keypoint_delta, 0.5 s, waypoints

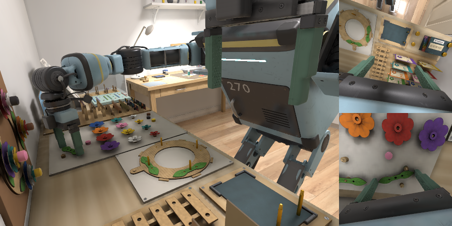R -323 282 554, 5 100 -3, 79 -6 -62, 100. L 98 58 258, 0 100 0, 55 0 -84, 110. Base. Camera 298, -2 33 94, 100 7 0

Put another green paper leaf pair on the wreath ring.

R504489496496497501490505506 B500500500
